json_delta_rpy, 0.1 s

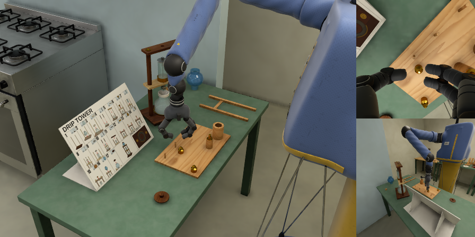R 646 -22 89, 0 -1 -100, -79 -61 1, 36, tips 0 -30 158, 15 28 160, -15 28 160. Base. Camera 11 1191 1136, 38 -73 -57, -89 -46 0

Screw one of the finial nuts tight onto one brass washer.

{"arm": {"position": {"x": -4.9, "y": 2.1, "z": -9.2}, "rotation": {"roll": 0.2, "pitch": 0.1, "yaw": 0.4}}}
